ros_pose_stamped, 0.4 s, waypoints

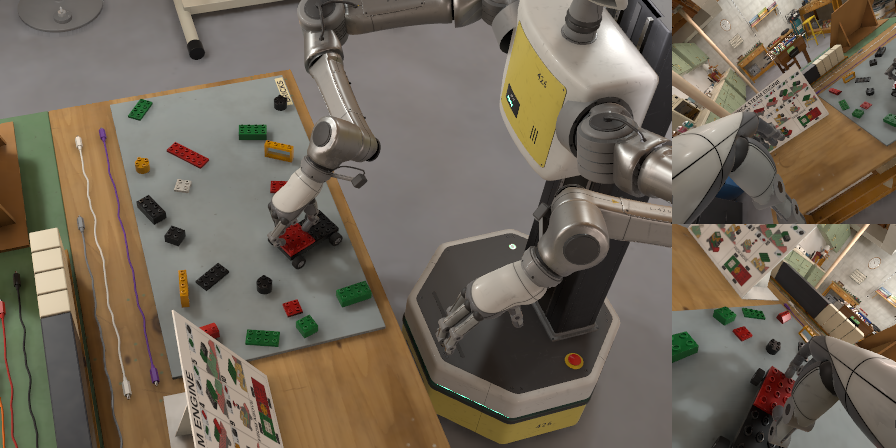R 627 55 55, 1 0 -100, 93 37 1, 28, tips 15 20 122, 17 80 123, 7 48 68, -12 47 60. L 453 514 321, 0 0 -100, -100 0 0, 104, tips 9 10 133, 25 -112 135, 6 -113 135, -11 -113 131. Base. Camera 951 1218 1518, -22 -61 -76, -96 29 4
right_pose: {position: {x: 0.6274, y: 0.0546, z: 0.0550}, orientation: {x: 0.563, y: 0.826, z: 0.004, w: 0.003}}
right_gripper: {position: 0.0284}
right_thumb: {thumb_x: 0.0146, thumb_y: 0.0197, thumb_z: 0.1224}
right_index: {index_x: 0.0166, index_y: 0.0802, index_z: 0.1232}
right_middle: {middle_x: 0.0066, middle_y: 0.0483, middle_z: 0.0680}
right_ring: {ring_x: -0.0115, ring_y: 0.0470, ring_z: 0.0600}
left_pose: {position: {x: 0.4530, y: 0.5137, z: 0.3212}, orientation: {x: 0.706, y: -0.708, z: -0.001, w: 0.001}}
left_gripper: {position: 0.1037}
left_thumb: {thumb_x: 0.0088, thumb_y: 0.0100, thumb_z: 0.1331}
left_index: {index_x: 0.0249, index_y: -0.1124, index_z: 0.1349}
left_middle: {middle_x: 0.0065, middle_y: -0.1126, middle_z: 0.1353}
left_ring: {ring_x: -0.0114, ring_y: -0.1133, ring_z: 0.1313}
base: {forward: 0.0000, left: 0.0000, turn_left: 0.000}

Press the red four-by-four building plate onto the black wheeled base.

right_pose: {position: {x: 0.6264, y: 0.0540, z: 0.0316}, orientation: {x: 0.563, y: 0.826, z: 0.003, w: 0.002}}
right_gripper: {position: 0.0139}
right_thumb: {thumb_x: 0.0154, thumb_y: 0.0275, thumb_z: 0.1208}
right_index: {index_x: 0.0177, index_y: 0.0721, index_z: 0.1212}
right_middle: {middle_x: 0.0066, middle_y: 0.0483, middle_z: 0.0679}
right_ring: {ring_x: -0.0115, ring_y: 0.0471, ring_z: 0.0600}
left_pose: {position: {x: 0.4527, y: 0.5135, z: 0.3215}, orientation: {x: 0.706, y: -0.708, z: -0.001, w: 0.001}}
